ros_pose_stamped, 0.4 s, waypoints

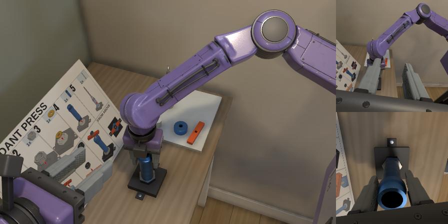R 555 -27 108, 0 0 -100, -95 -31 0, 49. L 495 198 440, 0 -95 -31, -100 0 0, 42. Base. Camera 256 383 871, 32 -58 -74, -88 -48 -1
right_pose: {position: {x: 0.5555, y: -0.0272, z: 0.1081}, orientation: {x: 0.809, y: -0.588, z: 0.000, w: 0.002}}
right_gripper: {position: 0.0485}
left_pose: {position: {x: 0.4951, y: 0.1977, z: 0.4404}, orientation: {x: 0.572, y: -0.572, z: 0.416, w: 0.416}}
left_gripper: {position: 0.0418}
base: {forward: 0.0000, left: 0.0000, turn_left: 0.000}

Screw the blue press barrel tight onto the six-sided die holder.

right_pose: {position: {x: 0.5549, y: -0.0274, z: 0.1081}, orientation: {x: 0.996, y: -0.087, z: -0.003, w: 0.000}}
left_pose: {position: {x: 0.4950, y: 0.1976, z: 0.4403}, orientation: {x: 0.572, y: -0.571, z: 0.414, w: 0.418}}
base: {forward: 0.0001, left: 0.0000, turn_left: 0.001}
